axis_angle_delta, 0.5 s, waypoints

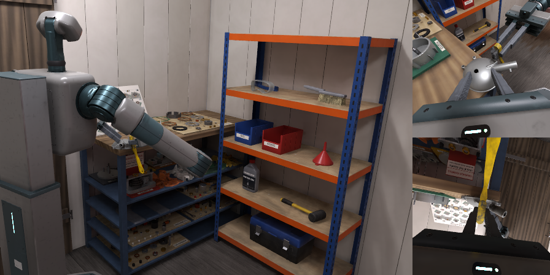R 552 79 906, 22 93 -29, -98 22 -4, 21. L 555 188 905, 47 -59 -65, -78 -62 0, 58. Base. Camera -822 -1152 1470, 84 47 -28, 50 -86 4

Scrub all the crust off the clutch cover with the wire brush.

right position: 0.1 -0.1 -1.2; rotation: 0.50 0.86 0.03 0.2; gripper: 0.0
left position: 0.0 -0.1 -1.2; rotation: 0.42 0.88 0.21 1.5; gripper: 5.8
base: 0.0 0.0 0.0
